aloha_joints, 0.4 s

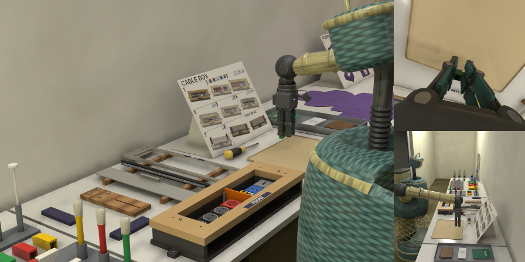R joints 139 51 35 92 119 78 2, 763 -463 72, -1 0 -100, -36 93 0, 18. Torso joints 366. Base. Camera -621 964 698, 77 -57 -30, -60 -80 -2
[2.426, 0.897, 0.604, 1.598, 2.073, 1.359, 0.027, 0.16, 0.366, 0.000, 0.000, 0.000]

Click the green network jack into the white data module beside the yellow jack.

[2.495, 0.901, 0.650, 1.761, 2.068, 1.381, -0.057, 0.00, 0.366, 0.000, 0.000, 0.000]
